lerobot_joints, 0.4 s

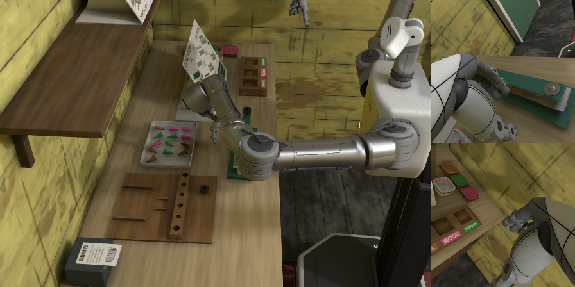R joints 72 134 -57 111 -93 86 -115, 347 -609 332, 0 0 -100, 42 -91 0, 104, tips 9 -10 133, 25 112 135, 7 113 135, -11 113 131. L joints 86 38 -67 88 124 -77 -63, 596 -10 142, 0 0 -100, 61 79 0, 49, tips 13 -18 134, 26 -83 136, 7 -83 136, -11 -43 71. Torso joints 639. Base. Camera 447 1370 1189, 10 -78 -61, -99 -12 0
{"right_j1.pos": 71.7, "right_j2.pos": 133.8, "right_j3.pos": -57.4, "right_j4.pos": 111.2, "right_j5.pos": -92.6, "right_j6.pos": 86.0, "right_j7.pos": -115.2, "right_grip.pos": 100, "right_thumb_x.pos": 8.8, "right_thumb_y.pos": -9.9, "right_thumb_z.pos": 133.1, "right_index_x.pos": 24.9, "right_index_y.pos": 112.2, "right_index_z.pos": 134.9, "right_middle_x.pos": 6.5, "right_middle_y.pos": 112.7, "right_middle_z.pos": 135.3, "right_ring_x.pos": -11.4, "right_ring_y.pos": 113.1, "right_ring_z.pos": 131.3, "left_j1.pos": 86.0, "left_j2.pos": 37.7, "left_j3.pos": -66.9, "left_j4.pos": 87.5, "left_j5.pos": 124.3, "left_j6.pos": -77.3, "left_j7.pos": -62.6, "left_grip.pos": 47, "left_thumb_x.pos": 13.2, "left_thumb_y.pos": -18.1, "left_thumb_z.pos": 134.0, "left_index_x.pos": 25.9, "left_index_y.pos": -83.4, "left_index_z.pos": 135.8, "left_middle_x.pos": 6.5, "left_middle_y.pos": -83.3, "left_middle_z.pos": 135.6, "left_ring_x.pos": -11.1, "left_ring_y.pos": -43.3, "left_ring_z.pos": 70.8, "t1.pos": 638.5, "forward.pos": 0.0, "left.pos": 0.0, "turn_left.pos": 0.0}

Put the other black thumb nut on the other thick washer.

{"right_j1.pos": 71.7, "right_j2.pos": 133.8, "right_j3.pos": -57.6, "right_j4.pos": 111.4, "right_j5.pos": -92.7, "right_j6.pos": 85.8, "right_j7.pos": -115.1, "right_grip.pos": 100, "right_thumb_x.pos": 8.8, "right_thumb_y.pos": -9.9, "right_thumb_z.pos": 133.1, "right_index_x.pos": 24.9, "right_index_y.pos": 112.2, "right_index_z.pos": 134.9, "right_middle_x.pos": 6.5, "right_middle_y.pos": 112.7, "right_middle_z.pos": 135.4, "right_ring_x.pos": -11.4, "right_ring_y.pos": 113.0, "right_ring_z.pos": 131.4, "left_j1.pos": 81.9, "left_j2.pos": 46.3, "left_j3.pos": -66.0, "left_j4.pos": 87.0, "left_j5.pos": 124.4, "left_j6.pos": -79.2, "left_j7.pos": -66.1, "left_grip.pos": 47, "left_thumb_x.pos": 13.5, "left_thumb_y.pos": -18.0, "left_thumb_z.pos": 134.0, "left_index_x.pos": 25.9, "left_index_y.pos": -83.7, "left_index_z.pos": 135.7, "left_middle_x.pos": 6.5, "left_middle_y.pos": -83.8, "left_middle_z.pos": 135.6, "left_ring_x.pos": -11.1, "left_ring_y.pos": -43.3, "left_ring_z.pos": 71.8, "t1.pos": 640.0, "forward.pos": 0.0, "left.pos": 0.0, "turn_left.pos": 0.0}
